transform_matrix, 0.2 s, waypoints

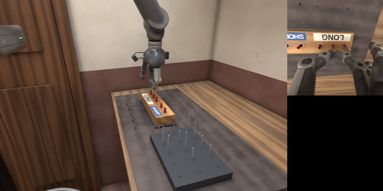R 643 135 127, 0 12 -99, 2 99 12, 0, tips 0 -13 176, 30 95 176, 0 9 178, -30 100 174. Camera 399 -584 397, 24 89 -40, 96 -27 -3
matrix: -1.000 0.025 -0.001 0.643 0.025 0.992 0.120 0.135 0.004 0.120 -0.993 0.127; gripper: 0.000; thumb: 0.000 -0.013 0.176; index: 0.030 0.095 0.176; middle: 0.000 0.009 0.178; ring: -0.030 0.100 0.174

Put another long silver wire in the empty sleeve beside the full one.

matrix: -1.000 0.024 0.004 0.643 0.024 0.992 0.121 0.135 -0.001 0.121 -0.993 0.114; thumb: 0.000 -0.014 0.176; index: 0.030 0.094 0.176; middle: 0.000 0.010 0.178; ring: -0.030 0.100 0.175
